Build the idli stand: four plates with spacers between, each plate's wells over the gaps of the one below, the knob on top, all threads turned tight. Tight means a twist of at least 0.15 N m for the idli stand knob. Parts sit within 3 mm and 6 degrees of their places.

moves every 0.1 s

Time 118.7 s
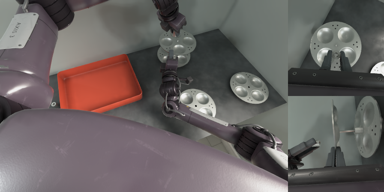C563 R534613372511500599500600500002e587598262 L537597385537587533567500425019e443538332

R500510498499500500500 L505502502
R500513498498500500500 L507504504
R501519499496500500500 L509507505
R500521499495500501500 L510509507
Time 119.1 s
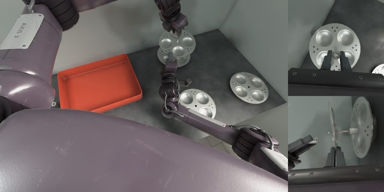C563 R534619373511502599501600498003e586599262 L540599387537587533567500425019e447539333

R500520498496500501500 L510511506
R500514499499500501500e497501502 L508511505
R500511498499500500500e497500502 L505512503
R500507499499500500522 L504511502
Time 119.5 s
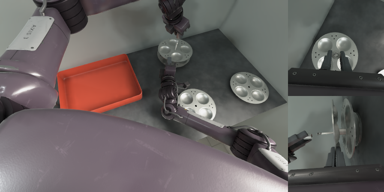C563 R534626372511507599499600493002e584600261 L544605390537587533567500425019e452541333

R500504499 L502507500
R500501499 L500504499
L500501499
hold
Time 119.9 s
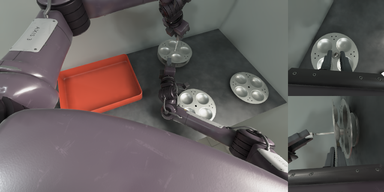C563 R534628372511508599499600492013e584600261 L544607390537587533567500425019e452543333

R500500499
hold
R500499496
R499498493
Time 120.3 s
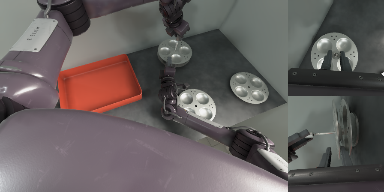C563 R534628372511507599499600493024e584600260 L544607390537587533567500425019e453543333

R499498488
R498498483
R498497480
R498497480
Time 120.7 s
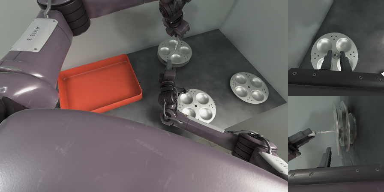C563 R533627366511508599499600492024e586601257 L544607390537587533567500425019e453543333

R498498485
R499498490
hold
R500499498
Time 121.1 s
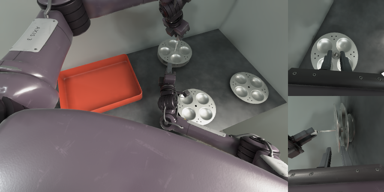C563 R533627361511508599499600492024e587602256 L544607391537587533567500425019e453543333

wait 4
R499500499 L499499498
hold
L499499499
hold
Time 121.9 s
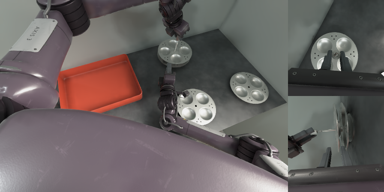C563 R533627361511507599499600493024e587602256 L544607390537587533567500425019e452543333

hold
L500500499
L500500500
L499501500
L499502500
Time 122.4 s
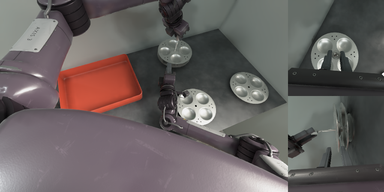C563 R533627361511508599499600493024e587602256 L544608391537587533567500425019e452543333

L500505499
L500506499
L500505499
L500504499
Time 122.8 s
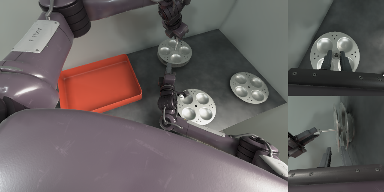C563 R533627361511508599499600493024e587602256 L544611391537587533566500425019e453544333

hold
L500500499
hold
hold
R508496497500500500540 L499503499
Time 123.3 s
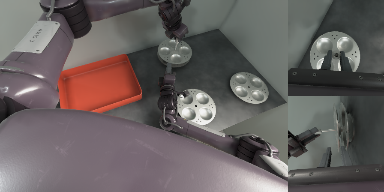C563 R533627361511507599499600493024e587602256 L544611391537587533567500425019e453544333

R518493494499500500540e519492497 L499507499
R533490490498500500540e533485490 L499513499
R545487486497499500540e544480481 L500518499
R553485482497499500540e549474474 L500522499
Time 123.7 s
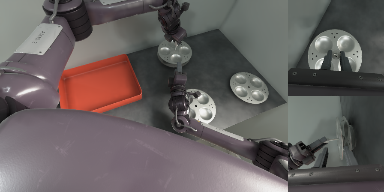C563 R546623357510511599499599489048e601596251 L544617391537587533567500425019e453547332

R555486478497499501532e548468469 L499522499
R556487476497499501500 L499518499
R555488474496499500500 L499514499500500500518
R554490471496500500500 L499509499
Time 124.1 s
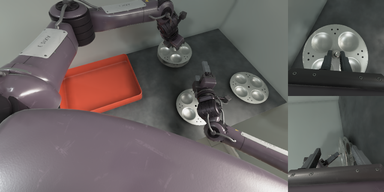C563 R571618348509516598499599484080e620580235 L544626391537587533567500425019e454551332

R553491470497500500500 L499505499
R553493468497499500500 L499502499
R552494467496499500500
R551495465496499500500
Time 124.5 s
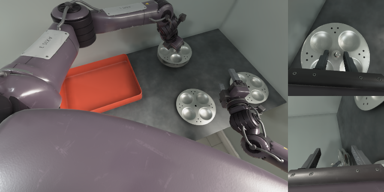C563 R595614334508522597498598478080e629560215 L544627391537587533566500425037e454552332

R551495464496499500500
R550496463496499500500
R549497463497500500500 L498497499
R548498462497500500500 L496491497
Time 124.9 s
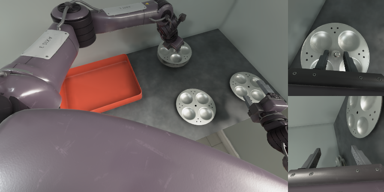C563 R618613319507527596498596473080e629541200 L544627391537587533566500425037e454552332

R545498462496499500500 L494484496
R537499468497499500500e492481484 L492477494
R528499476498500500500e494490489 L491473493
R516499486e497496495 L486473491
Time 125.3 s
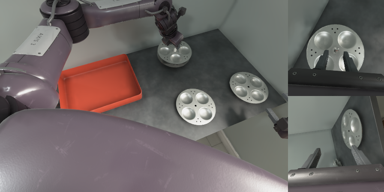C563 R635613305506532595498595468080e625531192 L541618389537587533566500425037e449548333

R506499494 L479476489500500500509
L467484486500501500500
L456491483500502500500
L446497479500503500500
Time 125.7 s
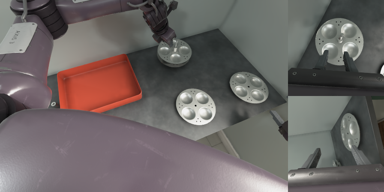C563 R637613304506532595498595468080e625531192 L528610383537587533566501424045e433545331

L442500477499503500500
L441501477499503500500
L442502476500503500500
L441503475500503500500
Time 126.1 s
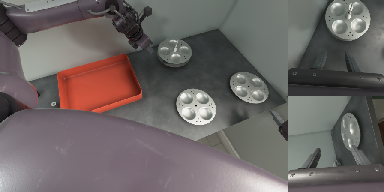C563 R637613304506532595498595468080e625531192 L503611372539587532562501422046e408545320

L441503475499503500500
L442503475499503500500
L442503474500503500500
L443504473500503500500
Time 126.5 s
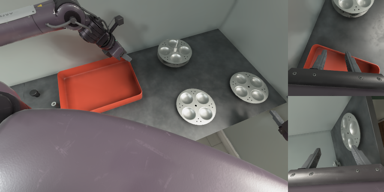C563 R637613304506532595498595468080e625531192 L477612361540587530559501419046e388544299

L443504473
L443504473499502500500
L443505472499503500500
L444506471500503500500e487491441
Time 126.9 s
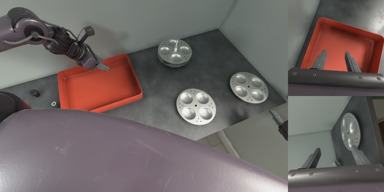C563 R637613304506532595498595468080e625531192 L452614349541587528555500417046e377538273

L444506470500503500500e494494443
R500500499 L445506470500503500500
L445508469
L446507469500502500500
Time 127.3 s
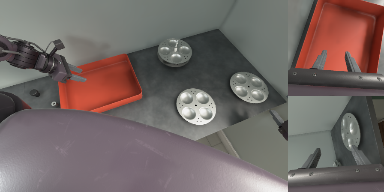C563 R638613304506532595498595468080e626531193 L428617335543587527552500415046e377534249

L446507468500503500500e508489464
L446509467499503500500
L447509467500503500500
L448509466500503500500
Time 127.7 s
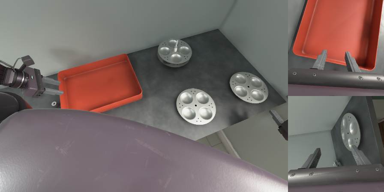C563 R638613304506532595498595468080e626531193 L405621321544586525549500413046e381528235

L451509467500503500500e506488490
L459508472e504493494
L469507478500501501500e502496497
L482504487500501501500
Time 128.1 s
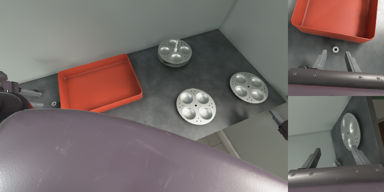C563 R638613304506532595498595468080e626531193 L387625308545586524546501411046e383524232

L493501494
hold
hold
hold
hold
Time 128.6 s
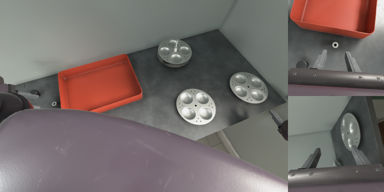C563 R638613304506532595498595468080e626532193 L385625307544587523545501411046e383524232

L500500500
L500501500
hold
hold
hold
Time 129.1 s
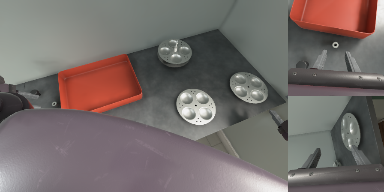C563 R638613304506532595498595468080e626531193 L385626307544587523545501411046e383524232

R500504500501500500500 L503503501
R499511502502500500500 L505508502500501500500
R499520505504500500500 L509514504
R500527507506500500500 L512519506500501500500
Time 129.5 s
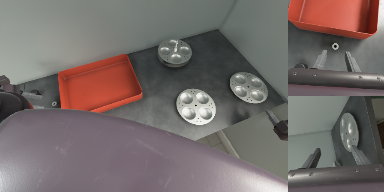C563 R638618306506529596498596471080e628537197 L387629308545587523545500410046e382526234

R501531510507501499500 L513522506
R501531513507501499500 L511522505500501500500
R500525515506501500500 L508519504e496512509
R500517516504501500500 L505516502500500500460
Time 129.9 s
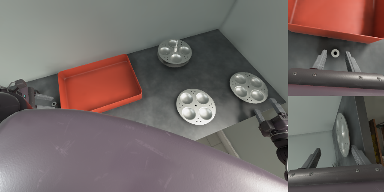C563 R638631311507519598499598481080e630552207 L392639311545587522543500410046e379530238

R500509515502500500500 L502512500500500500460
R501503514 L501508500500500500460
R501502514 L501505500500500500460
R502502515 L501502500500500500471
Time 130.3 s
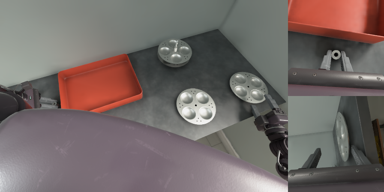C563 R638633318507517598499599483078e631557212 L393643312545586522543500410021e379532241

R502502515500500500500
R501501514500500500460
R500502511500500500460
R500502508500500500460
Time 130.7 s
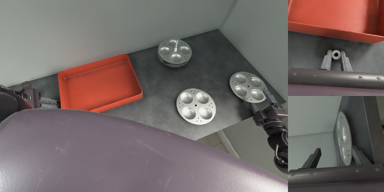C563 R638633323507517598499599483078e630559214 L393643311545586522543500410020e379532241

R500502504498500500500
R500502502496500500500
R500500502497500500460
R500499501496500501460 L500500499
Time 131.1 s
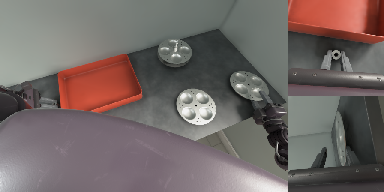C563 R638634324507521598499598479040e630558214 L393643311545586522543500410020e378532241

R500499500496500501460 L500496499
R500499500497500500500 L500490499
R500500500498500500500 L501482499
R500500500 L502475500
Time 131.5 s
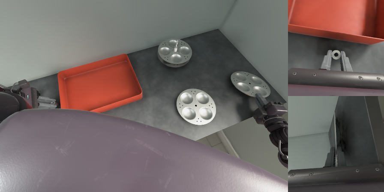C563 R638634325507526596498597474002e631556212 L393638311545587522543500410020e380530238

L509471506500499500500e504495490
L517469514500498500500e503499493
R500499499 L527469523500498500500e500502499
R500495499500500500500 L536470529500497500500e497505505
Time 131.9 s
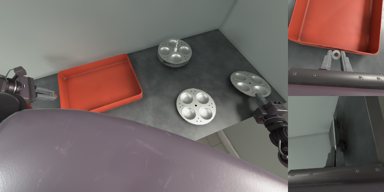C563 R638634325507525596498597475002e631556213 L400625317544587523546500411020e381528236

R500487499503500499500 L543472533500496500500e495509513
R500479499506500499500 L545473533500496500500e494510521
R499472499508499499500 L547474532500496499500e493511526
R497468499509499499500 L548476531500496499500e492511531
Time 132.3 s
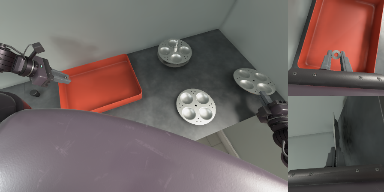C563 R638626325507519598499598481002e631554210 L420613332543587525551499414020e378533244

R487469502509499500500 L550479530501496500500
R476472507507498500500 L551480529501496500500
R462477513505496500500 L552482527500496500500
R450480517503495500500 L553484526500496500500
